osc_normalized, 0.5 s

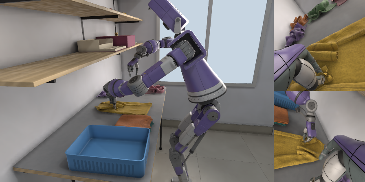R 437 -202 232, 0 1 -100, 65 76 1, 32, tips 15 15 124, 15 79 125, 7 43 74, -10 40 66. L 539 34 26, 0 0 -100, -25 97 0, 0, tips 16 -40 122, 17 -54 124, 6 -45 63, -10 -43 56. Base. Camera 112 1211 569, 20 -93 -32, -98 -20 -3

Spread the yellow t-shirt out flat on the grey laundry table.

[0.000, 0.000, 0.000, 0.000, 0.000, 0.000, 0.34, 0.000, 0.000, 0.000, 0.000, 0.000, 0.000, 0.000, 0.000, 0.000, 0.000, 0.000, 0.000, 0.022, 0.041, 0.166, -0.019, 0.003, -0.001, 1.00, 0.001, -0.007, -0.001, 0.001, 0.007, -0.004, 0.000, 0.000, 0.000, 0.000, 0.000, 0.000, 0.000, 0.000, 0.000]
